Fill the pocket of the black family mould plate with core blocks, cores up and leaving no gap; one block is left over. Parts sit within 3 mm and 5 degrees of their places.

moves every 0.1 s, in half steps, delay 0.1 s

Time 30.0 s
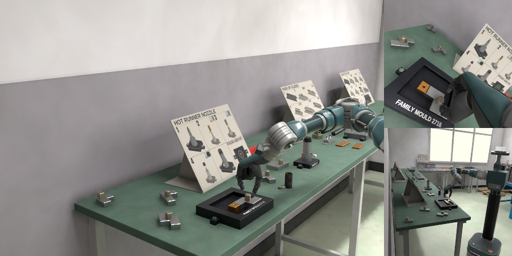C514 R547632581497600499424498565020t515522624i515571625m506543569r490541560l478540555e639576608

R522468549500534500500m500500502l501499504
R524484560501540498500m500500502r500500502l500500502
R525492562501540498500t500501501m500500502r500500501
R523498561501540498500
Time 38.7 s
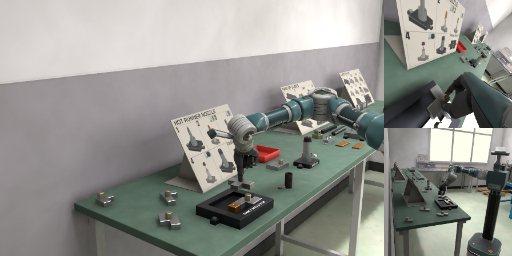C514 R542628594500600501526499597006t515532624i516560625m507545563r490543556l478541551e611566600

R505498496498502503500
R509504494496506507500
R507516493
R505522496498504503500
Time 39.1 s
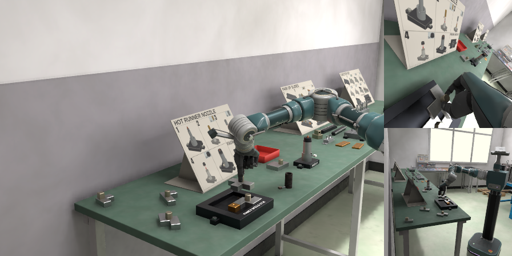C514 R542629594498600500527501596006t515532624i516560625m507545563r490543556l478541551e612567601

R502518497
R502506497
R504498498
R504496498
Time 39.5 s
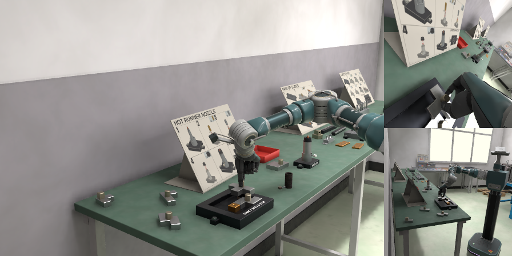C514 R543633593496600498529503596006t515532624i516560625m507545563r490543556l478541551e612568601

hold
hold
R501498498499500502500
R504500498500498504500
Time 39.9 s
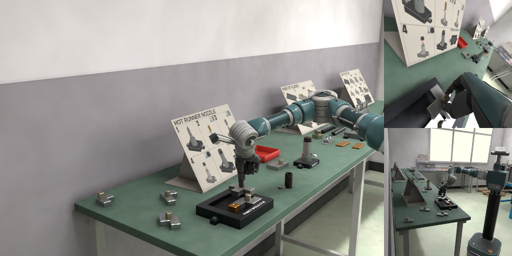C514 R543634593496600498529503596006t515532624i516560625m507545563r490543556l478541551e612568601

R504504498
R504506498
R502508497
R502506497
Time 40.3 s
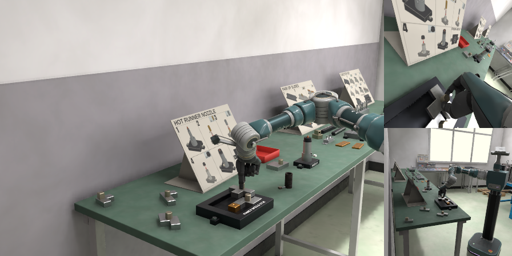C514 R543635593495600498528504596006t515532624i516560625m507545563r490543556l478541551e613569602

R502504497
R502506497
R502508497t505530487i505475489
R504510498
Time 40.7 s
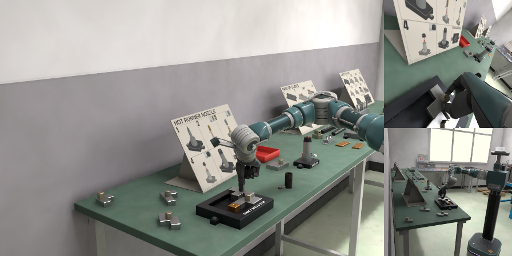C514 R543638593495600498528504596006t515532624i516560625m507545563r490543556l478541551e613570602

R503508499
R503506499
R503506499
R504504498
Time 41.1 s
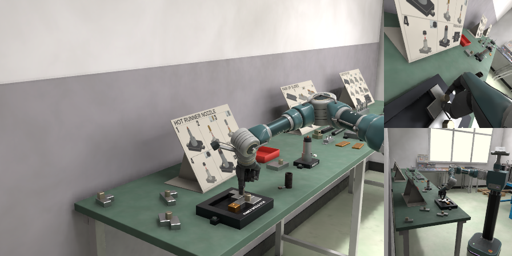C514 R543640593495600498528504596006t515532624i516560625m507545563r490543556l478541551e613571602

R504502498
hold
hold
R501496498
hold
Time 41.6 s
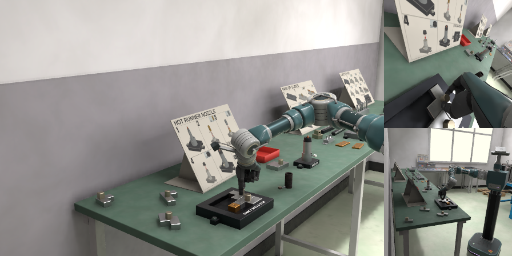C514 R543641593494600498528504596006t515532624i516560625m507545563r490543556l478541551e612571601

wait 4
R503498499t502517494i502485495
Rt500502500i500499500
Rt500499500i500501500
Rt500499500i500502500
R502498497t501499499
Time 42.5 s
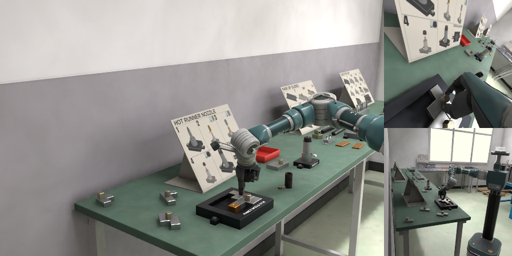C514 R543640593495600498528504596009t515529625i515561625m507545563r490543556l478541551e612571601

R502494497t500498500i499503500
R502480497t500493500i499508500m500500502r500499502l500499502
R502464497t500493500i500508500m500498506r500498506l501498505
R497446493500494500500t500495500i500506500m500499504r500498504l500499504
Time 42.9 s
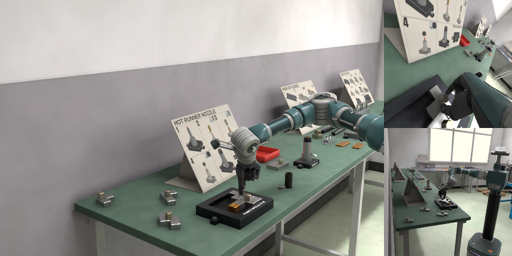C514 R543638593495600498528504596016t515525624i515567625m507545564r490543557l478541552e613571602

R487440490500486500500m499499508r500497504
R472448480501474498500r500498504l500500502
R459466472503466499500m500500502
R448482466503462499500m500500502
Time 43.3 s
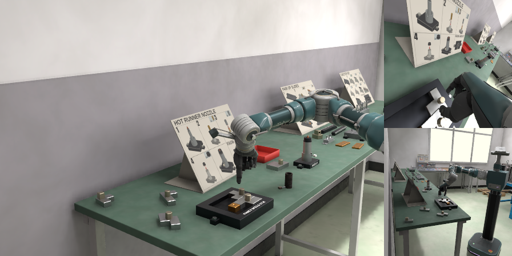C514 R540629591495600497519504598020t515522624i515571625m506543571r490540562l478540556e613567601

R447490465500462500500m500500502r500500502l500500502
R445496464500460500500
R445498464502460501500r500501501
R445498464503462499500r500501501l501500501e469490481
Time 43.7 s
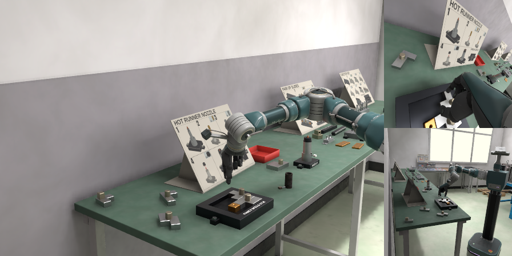C514 R528626583497600497488503599020t515522624i515571625m506543573r490539565l478540558e607566598

R447498465503462499500m500500501e471492482
R447496465502462501500e473496483
R447498465500460500500e476496483
R445498464500460500500l500499501e474498481
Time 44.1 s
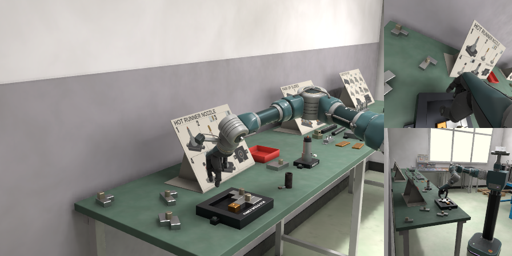C514 R516626576498600498462501592020t515522624i515571625m506543574r490540566l479540559e601564594

R445498464502462501500
R445498464502462501500
R447498465502462501500
R447498465502462501500
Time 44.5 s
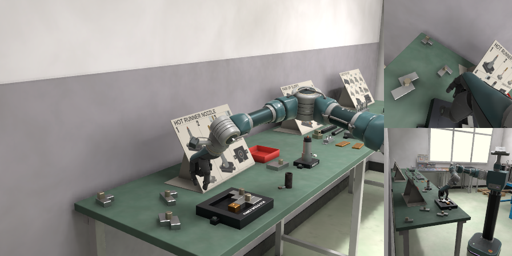C514 R505626569500600498438501578020t515522624i515571625m506543574r490540566l479539560e595564590

R447498465502462501500
R445498464502460501500
R445498464502460501500
R447502465502462501500
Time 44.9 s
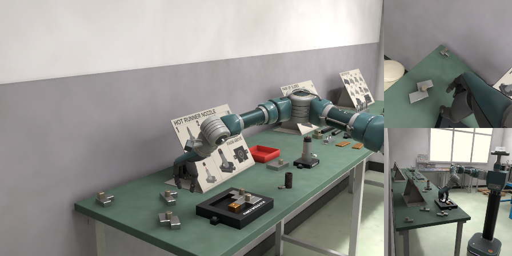C514 R493626562500600499419500558020t515522624i515571625m506543574r490540566l479539560e589564586

R448506466502462501500
R459518472502468501500
R469528478501474503500
R486536489
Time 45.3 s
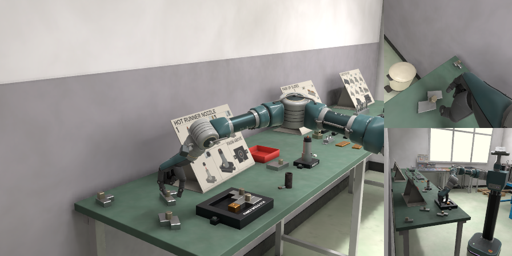C514 R483629556500600500407500537020t515522624i515571625m506543574r490540566l479539560e583567580

R496534495499494502500
R503526499
R503514499
hold
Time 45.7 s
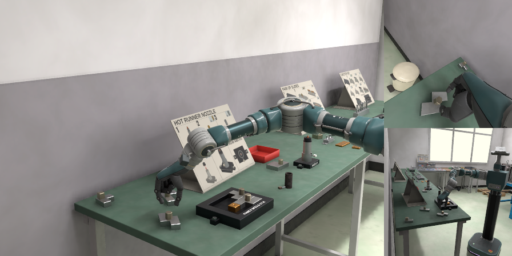C514 R481635556500600500405500532020t515522624i515571625m506543574r490540566l479539560e582571579

R502502497
hold
hold
R502508497
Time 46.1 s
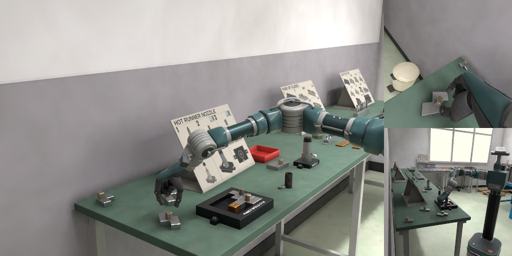C514 R481636555499600500405500532020t515522624i515571625m506543574r490540566l479539560e582571579

R500518496
R499528497503498499500
R499530497t500503500i500497500
R502528497t500505500i500495500
